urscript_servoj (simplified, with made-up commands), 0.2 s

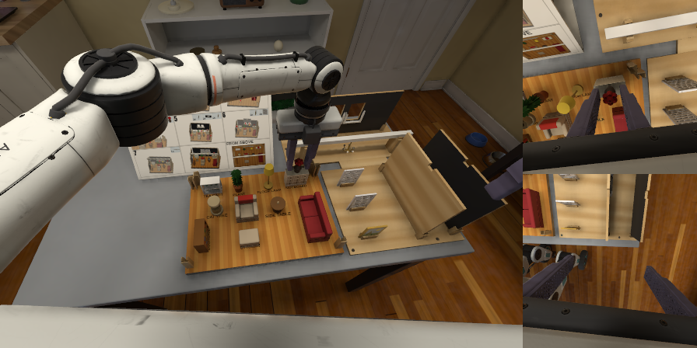R joints -6 97 25 118 -74 103 -151, 330 -410 287, 0 0 -100, 5 -100 0, 128. L joints 88 -11 -101 51 95 -80 69, 511 -84 104, 0 0 -100, 14 -99 0, 36. Torso joints 384. Base. Head 2 54. Camera 143 2 563, 59 2 -81, 3 -100 0
right: servoj([-0.1071, 1.7005, 0.4363, 2.0602, -1.2935, 1.7971, -2.6368])
right: rq_move(0)
left: servoj([1.5312, -0.1840, -1.7696, 0.8898, 1.6573, -1.3996, 1.2117])
left: rq_move(183)
set_torso([0.384])
set_base([0.000, 0.000, 0.0000])
set_head([0.0333, 0.9439])

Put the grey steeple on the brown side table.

right: servoj([-0.1076, 1.7008, 0.4358, 2.0601, -1.2939, 1.7963, -2.6370])
left: servoj([1.5917, -0.1763, -1.7557, 0.9101, 1.6984, -1.4384, 1.2172])
set_base([0.000, 0.000, 0.0001])
